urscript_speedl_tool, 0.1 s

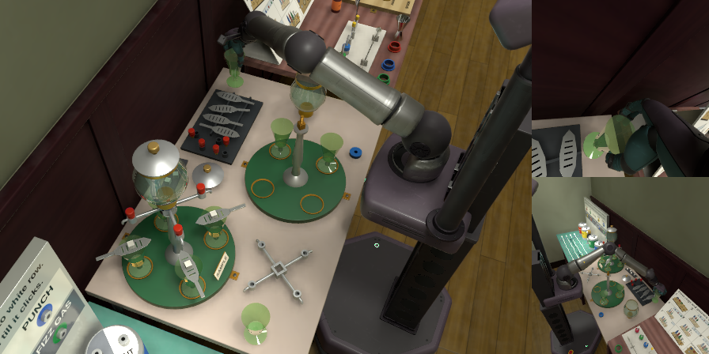R -79 1178 1348, 0 100 0, -51 0 86, 55, tips 15 13 124, 24 82 125, 6 83 125, -10 41 56, -22 41 51. Base. Camera 1335, 2 81 59, 100 -2 0

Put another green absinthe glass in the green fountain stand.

speedl(in_tool([0.112, -0.206, -0.026, -0.01, 0.00, -0.38]), a=5)
rq_move(149)
set_thumb([0.000, 0.000, 0.000])
set_index([0.000, 0.000, 0.000])
set_middle([0.000, 0.000, 0.000])
set_ring([0.004, 0.017, 0.002])
set_little([-0.006, 0.017, -0.003])
set_base([0.000, 0.000, 0.00])
